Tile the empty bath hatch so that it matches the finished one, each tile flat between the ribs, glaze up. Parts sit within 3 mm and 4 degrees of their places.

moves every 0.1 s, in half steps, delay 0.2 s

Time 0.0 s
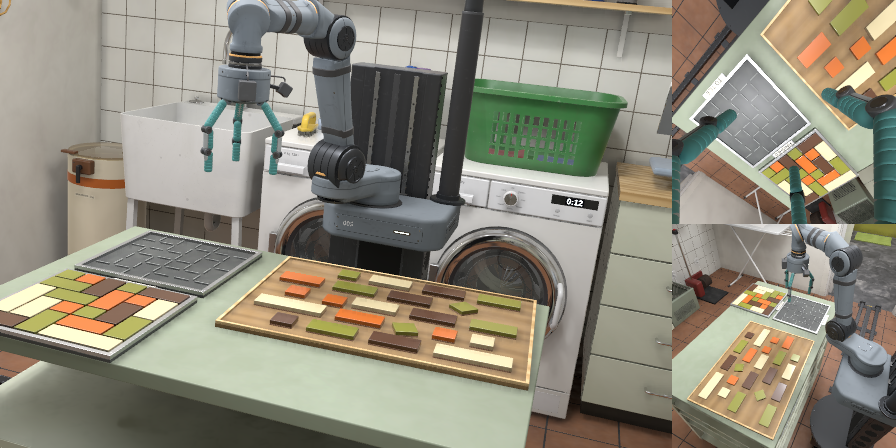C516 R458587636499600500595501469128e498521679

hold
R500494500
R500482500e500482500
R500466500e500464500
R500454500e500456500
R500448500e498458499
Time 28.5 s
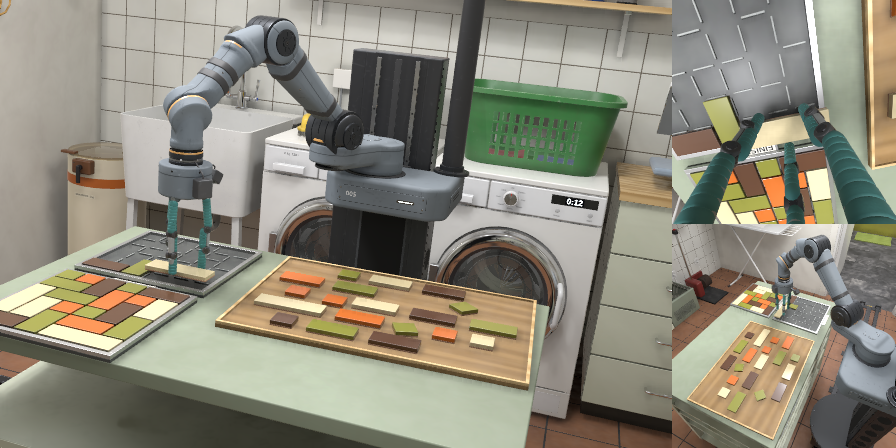C516 R434632619500600500598500521058e468526653

hold
hold
R501510498
R501518498501500498500
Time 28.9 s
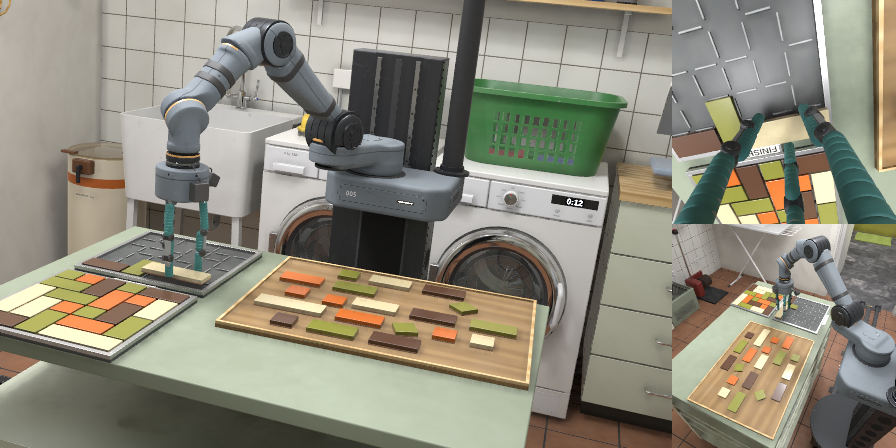C516 R433633619499600500598501521058e468526653

R500518500
R498514499500500500510
hold
hold
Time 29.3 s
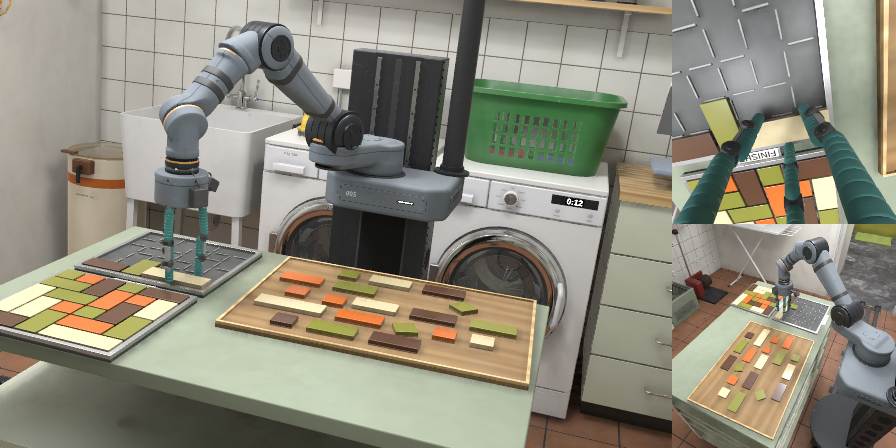C516 R434636619500600501598500521058e467528652

R500500500
R500498500
R504486498
R512474497
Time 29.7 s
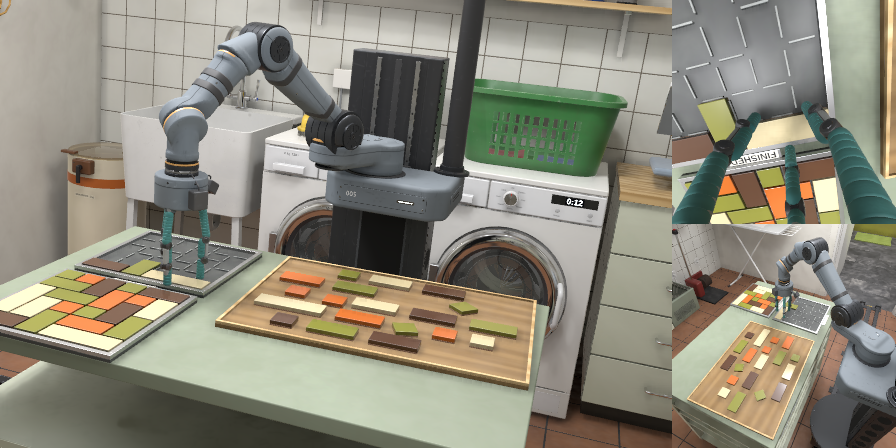C516 R433637619500600500598500521069e467528652

R531470489500498500500
R552474482501498498503
R575480472
R590488469500498500500
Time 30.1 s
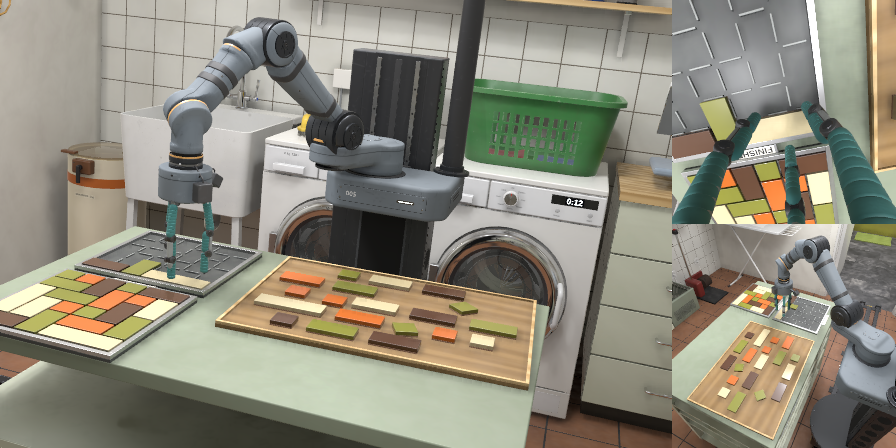C516 R437633618500600500598500521069e470525653

R597492467
R597496467500498500500
R595500465
R594502467500498500500
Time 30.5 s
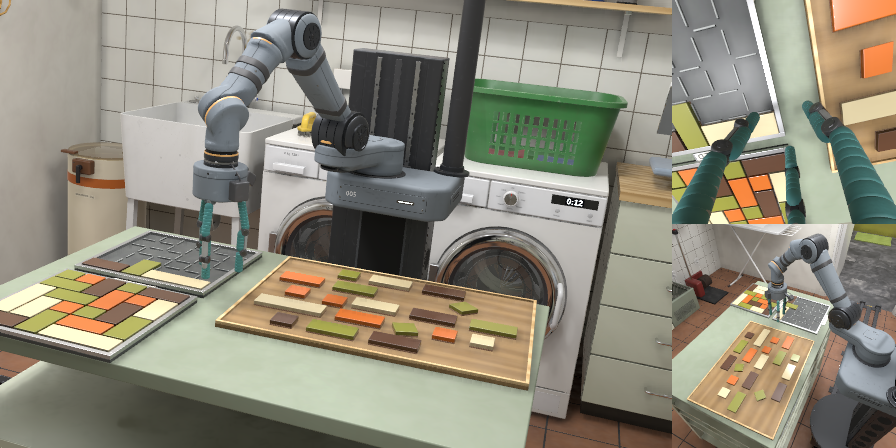C516 R455629611500600500598500522072e482520650

R597504467
R593506469500498500500
R577510473
R557512479500498500500
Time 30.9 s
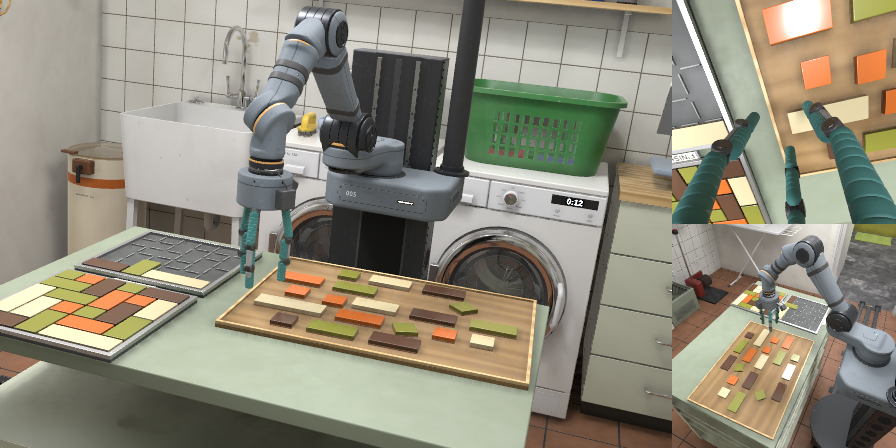C516 R476630604499600500597501523072e495518645

R535512487
R521510493500498497500
R510506497
hold
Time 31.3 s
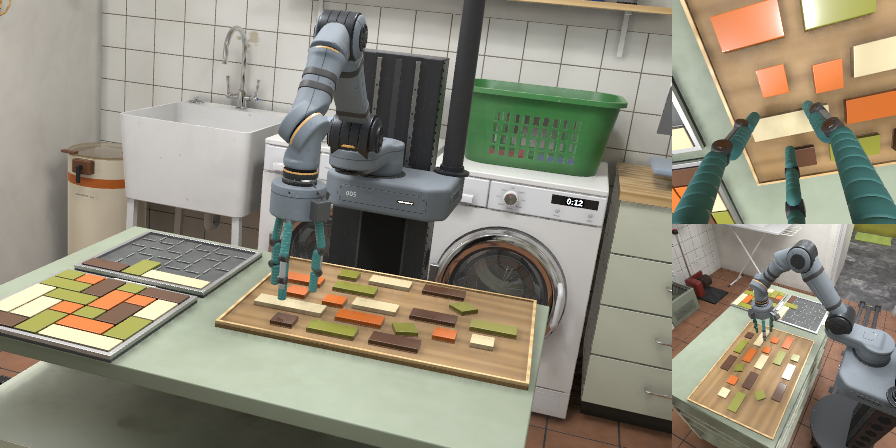C516 R490632599499600500597501525072e504519640

hold
hold
R498510499
R498518499499500502500
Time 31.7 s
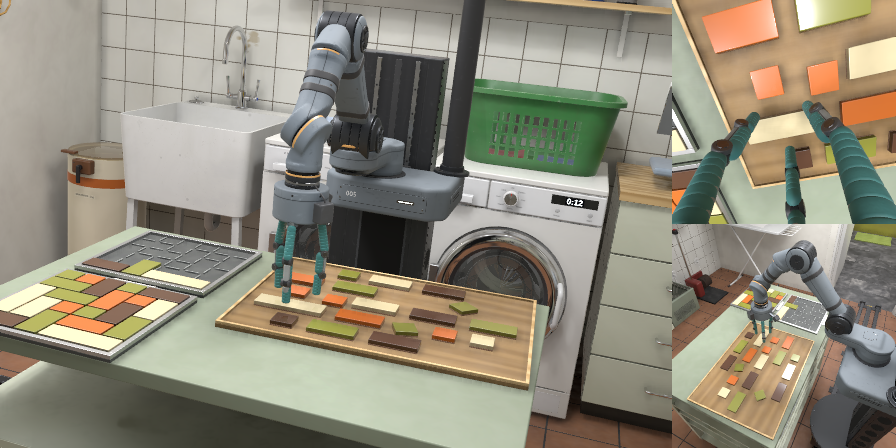C516 R491633599500600500597500525072e504519640

R498518499
R500512500500500500460
R500506500500500500460
R498504499500500500460
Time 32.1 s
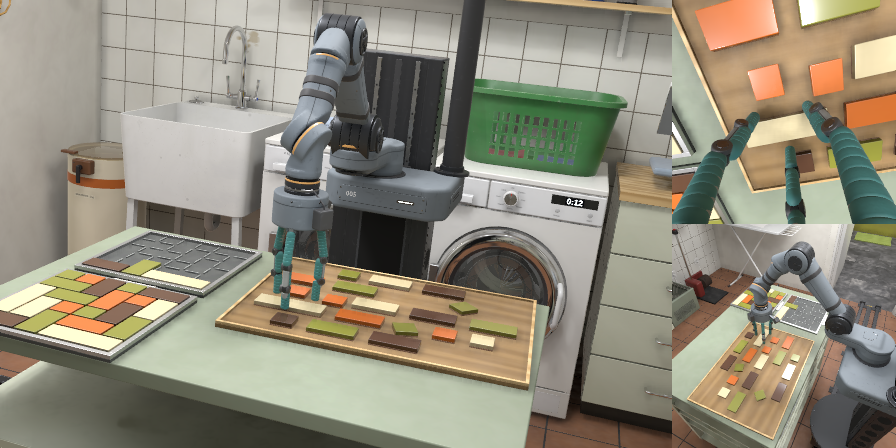C516 R491636598499600499597501525072e504520638

R500502500500500500460
R500500500500500500460
R500500500500500500490
R499498502500500500490
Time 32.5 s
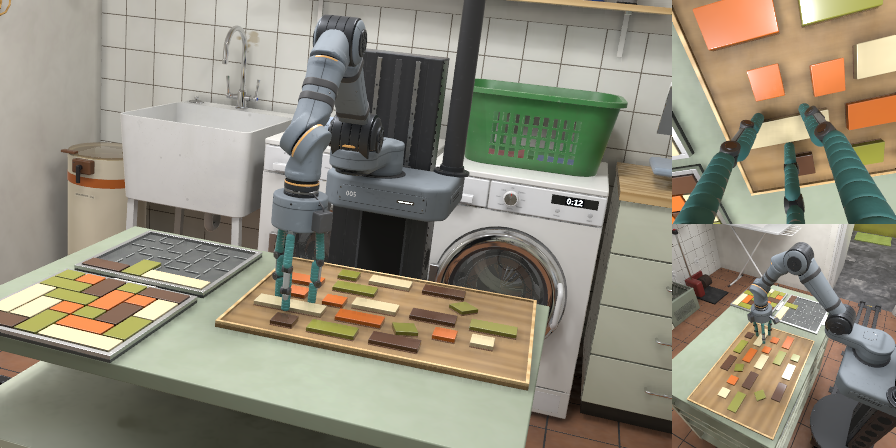C516 R491637598499600499597501525059e503521638

R498484503500502500490
R492470504500504500500
R477466513500512500500
R460470522500520500500
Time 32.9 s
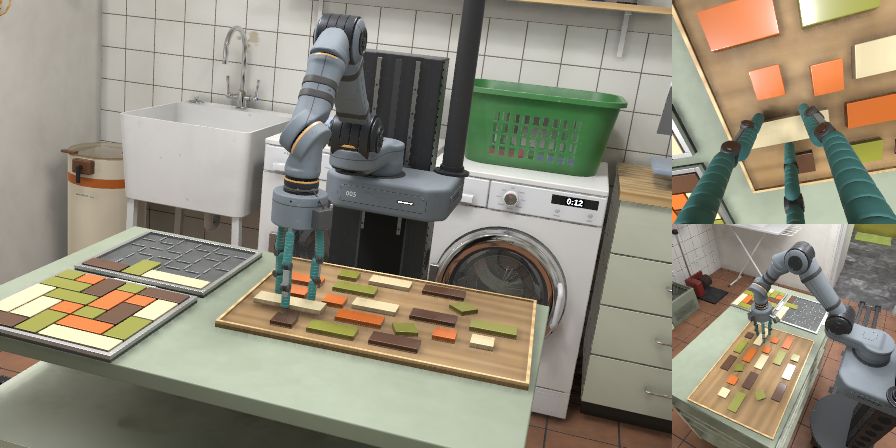C516 R490635599499600499597501524059e503520639

R443478534500528500500
R431484540500534500500e471488528
R427490542500536500500
R430494541500536500500
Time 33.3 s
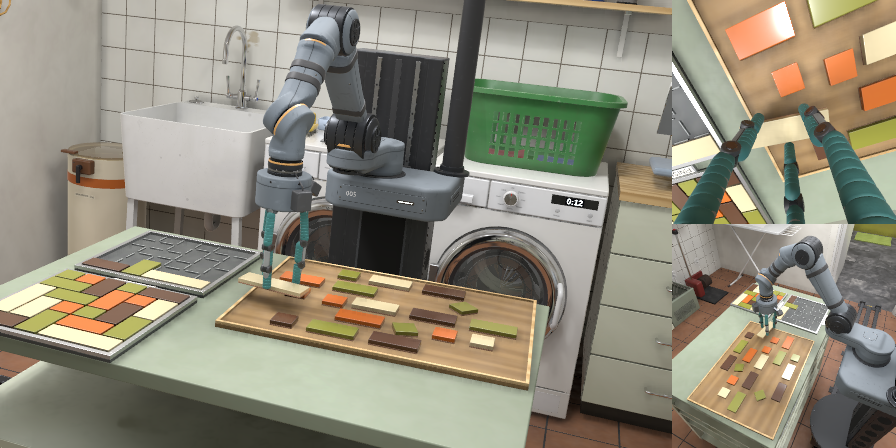C516 R478628606499600499600501504059e498516646

R427498542502536501500
R427500542502538501500
R427500542500538500500
R428500540499536502500
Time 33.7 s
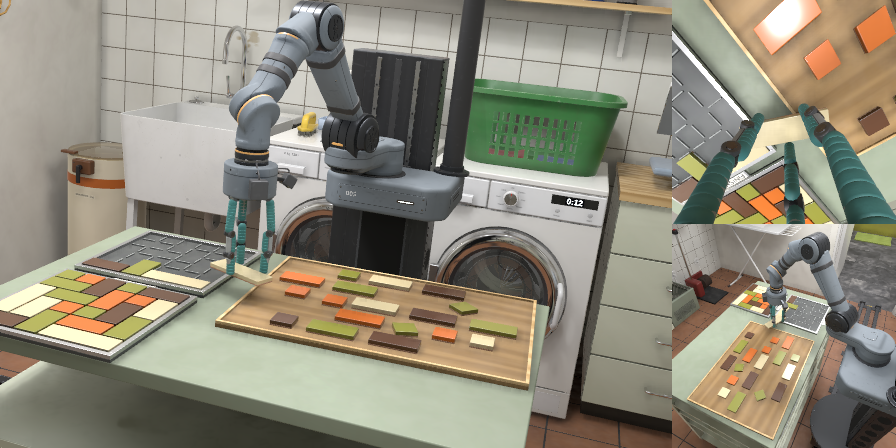C516 R464628614499600500598500479059e491516650

R427498542499536502500
R427498542502536501500
R428500540500536500500
R427500542499536502500
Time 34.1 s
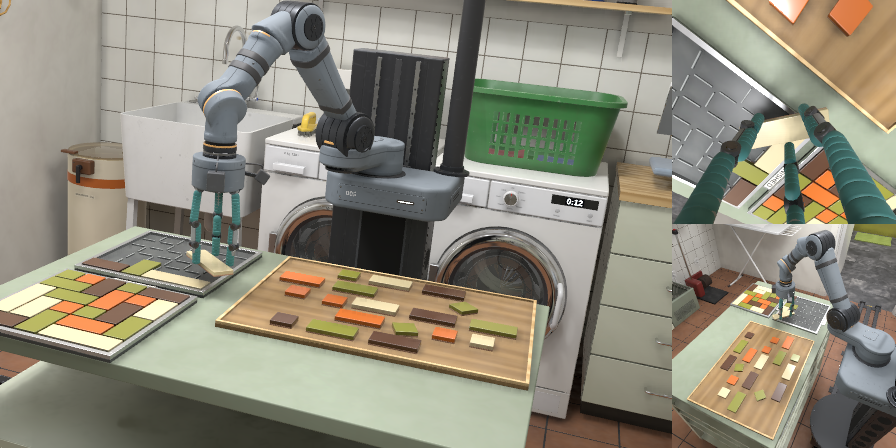C516 R448628623499600499588500452059e482516655

R427500542499536502500
R427498542502538501500
R427500542502538501500
R427500542499536502500
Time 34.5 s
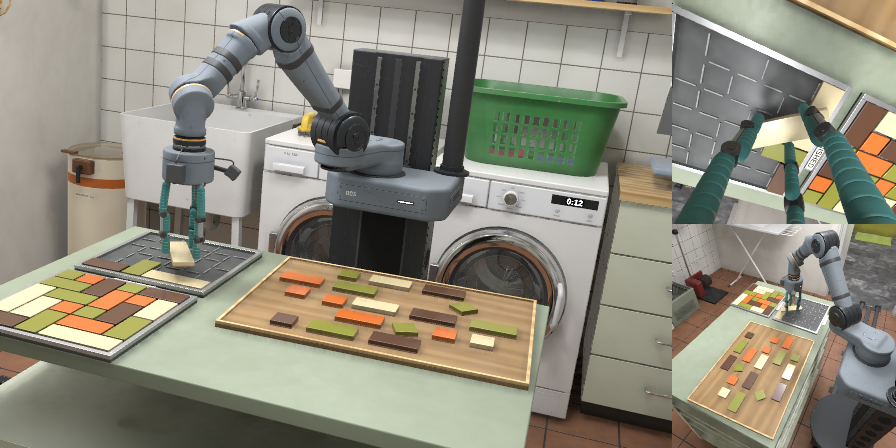C516 R432628632499600499571500430059e472519661

R427502542499536502500
R427504542500536500500
R428506540500536500500
R429510539499536502500
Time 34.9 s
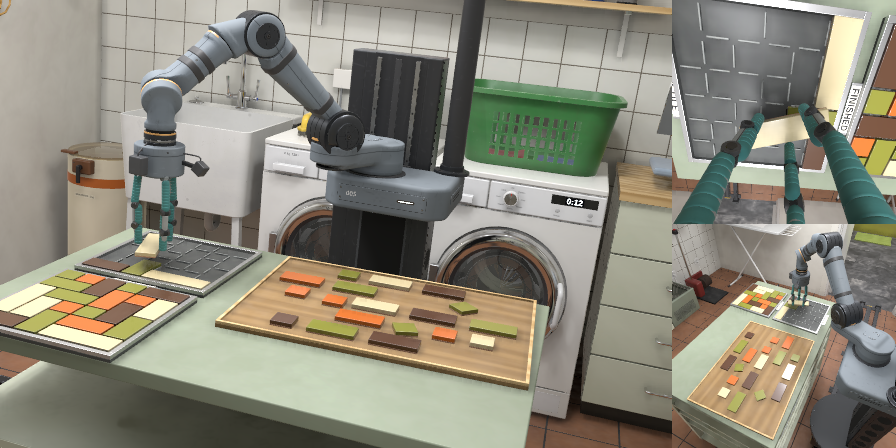C516 R416628642499600500549500413059e462523666

R440512534500530503500
R456514527500522503500
R472516516500514503500
R484516508499508502500
